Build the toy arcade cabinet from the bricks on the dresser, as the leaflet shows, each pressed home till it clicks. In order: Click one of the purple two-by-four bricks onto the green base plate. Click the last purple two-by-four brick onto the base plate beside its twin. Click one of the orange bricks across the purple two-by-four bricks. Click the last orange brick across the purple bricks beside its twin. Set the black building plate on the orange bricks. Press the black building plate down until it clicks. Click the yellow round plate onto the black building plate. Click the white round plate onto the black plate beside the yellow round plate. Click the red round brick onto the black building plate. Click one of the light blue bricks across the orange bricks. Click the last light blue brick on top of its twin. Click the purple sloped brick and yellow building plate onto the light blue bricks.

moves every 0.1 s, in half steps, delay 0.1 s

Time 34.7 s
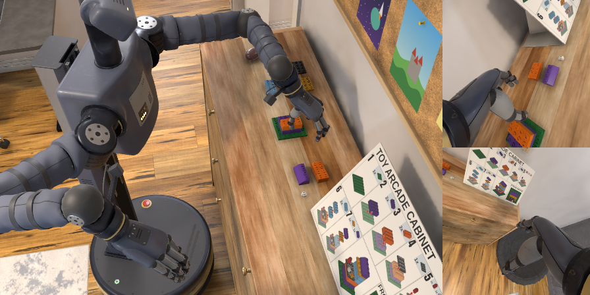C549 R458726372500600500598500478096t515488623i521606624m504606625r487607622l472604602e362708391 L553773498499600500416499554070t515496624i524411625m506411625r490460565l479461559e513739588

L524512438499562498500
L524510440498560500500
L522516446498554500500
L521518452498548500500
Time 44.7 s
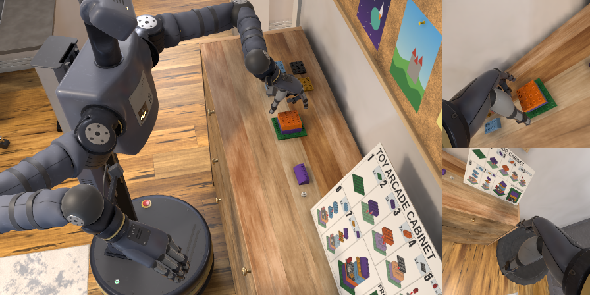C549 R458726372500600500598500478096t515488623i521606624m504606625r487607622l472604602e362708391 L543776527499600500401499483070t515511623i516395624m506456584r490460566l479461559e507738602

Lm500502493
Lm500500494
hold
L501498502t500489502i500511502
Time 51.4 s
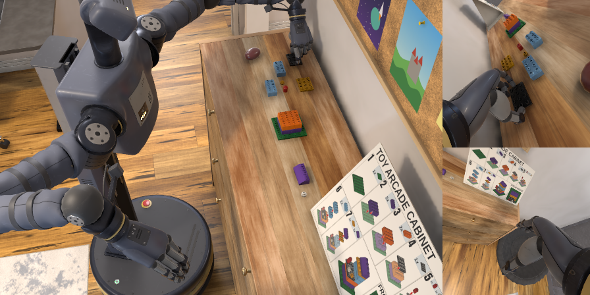C549 R458726372500600500598500478096t515488623i521606624m504606625r487607622l472604602e362708391 L557792607500600500485500599036t515488617i515418618m506456566r490458559l479459553e479740634

Lt500502503i500497503m500500504r500500502l500501502
L498496500t500503501i500498501m500500506r500500504l501502503
Lm500500506l501502503
L500500500m500500504r500499503l501501503
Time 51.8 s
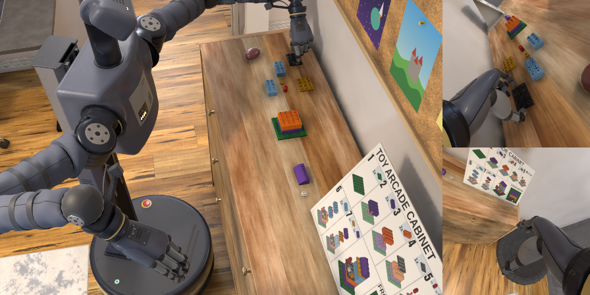C549 R458726372500600500598500478096t515488623i521606624m504606625r487607622l472604602e362708391 L557790607500600500485500599041t515491621i515414622m506457570r490459561l479460555e479740634

Lr500500502l500500502
Lr500500502
Li500499500l500500501
L500500498r500501501l500500501
Lr500501501
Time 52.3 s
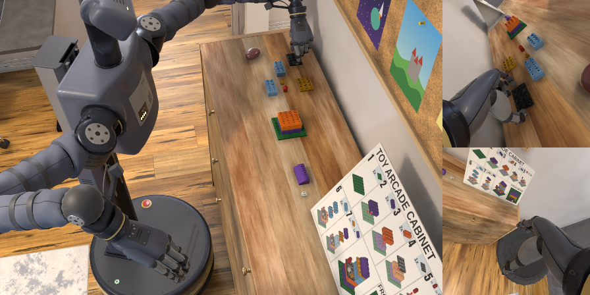C549 R458726372500600500598500478096t515488623i521606624m504606625r487607622l472604602e362708391 L557790607500600500485500599043t515493621i515413621m506457574r490459565l479461558e479740634

hold
hold
L500498500500492500500t500496494i500505493
L500496500500482500500t500496492
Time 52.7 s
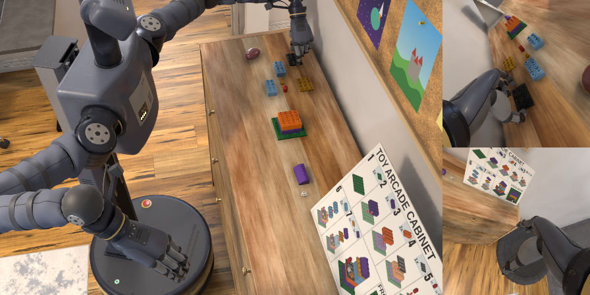C549 R458726372500600500598500478096t515488623i521606624m504606625r487607622l472604602e362708391 L557790607500600500484500599043t515493620i515413621m506457574r490460566l479461559e479740634

L500494502500466500500t500496492i500504492
L498494500500454500500t500497495i500501497
L498494500500440500500t500497500i500503499m500500499r500500499l500499499
L500496500500432500500t500499497i500501497m500500501r500500501l500500501
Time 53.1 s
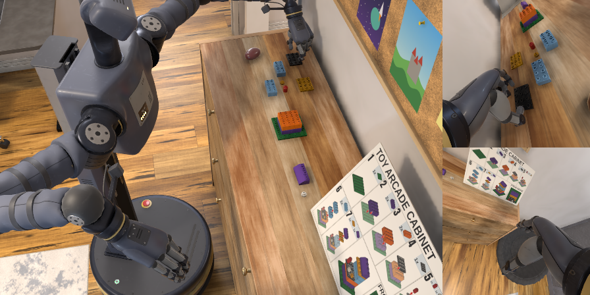C549 R458726372500600500598500478096t515488623i521606624m504606625r487607622l472604602e362708391 L557789607500600500458500591034t515487611i515419613m506457574r490460566l479461559e473738638

L500496500500428500500t500499500i500502500m499500500r499500500l501500500
L500496500500426500500t500497500i500502500m500500497r500499498l500499498
L500496500500424498500t500500501i500500499m500500501r500499500l500499500
L500496500500426498500t500498499i500502498m500500499r500500499l500500499
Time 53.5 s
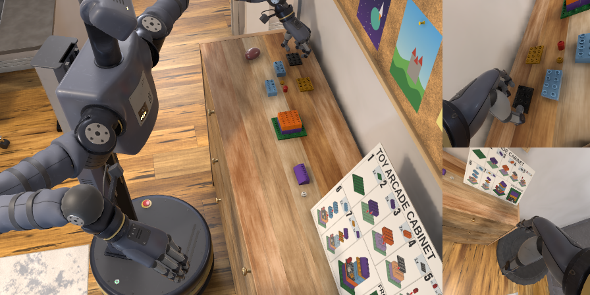C549 R458726372500600500598500478096t515488623i521606624m504606625r487607622l472604602e362708391 L557788607499600500417499556031t515485611i515422612m506456572r490459564l479460558e463734643

L499496498500428500500m500500497r500500497l500500498
L500498498500430500500m500500497r500500497
L502498500500440500500t501502499i500497500m500500503r500500502l500500502
L502498500500452500500m500500504r500500502l501501503
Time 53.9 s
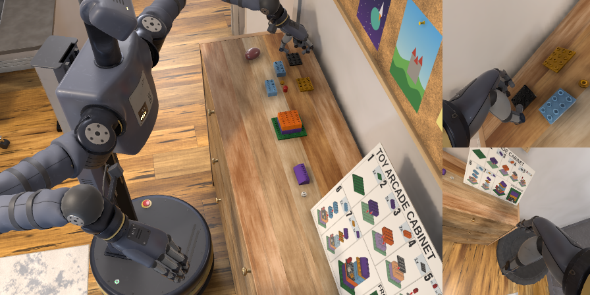C549 R458726372500600500598500478096t515488623i521606624m504606625r487607622l472604602e362708391 L557787607500600500400500508029t515484610i516423610m506457570r490459562l478460556e460733644

L500498500500466500500t500502499r500500502
L500500500500478500500r500500502
L500504502
L500506500500496500500r500500501
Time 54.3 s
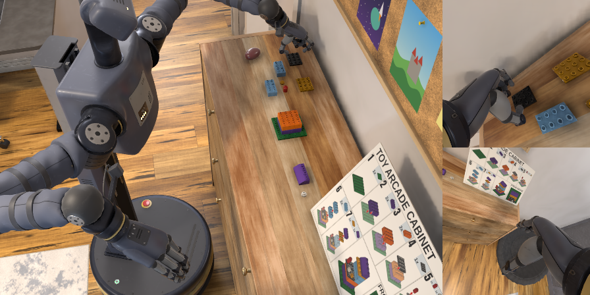C549 R458726372500600500598500478096t515488623i521606624m504606625r487607622l472604602e362708391 L557787607500600500401500486033t515486609i516420610m506457574r490460566l479461559e462734643

L500506500
L500506500
hold
L500502500
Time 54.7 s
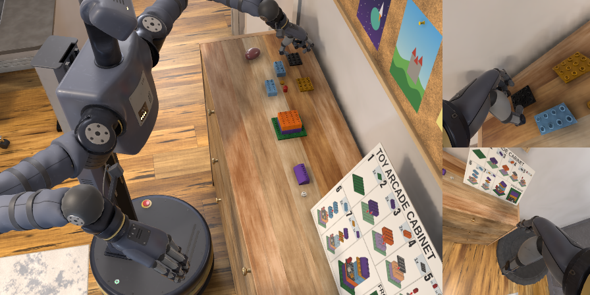C549 R458726372500600500598500478096t515488623i521606624m504606625r487607622l472604602e362708391 L557788607500600500401500485033t515486609i516420610m506457574r490460566l479461559e462734643

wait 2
L498508501
L496516501
L496522501
L498522500500502500500
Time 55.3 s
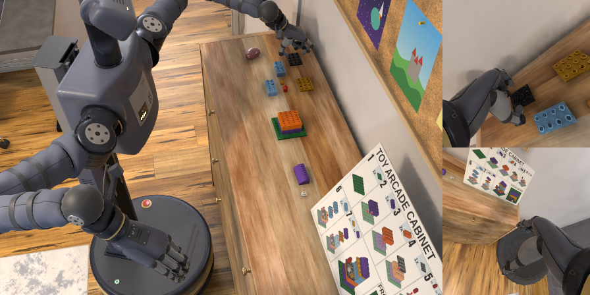C549 R458726372500600500598500478096t515488623i521606624m504606625r487607622l472604602e362708391 L557791607500600500401500485033t515486609i516420610m506457574r490460566l479461559e462734643

L498520500
L500516500
L500510500
L500506500
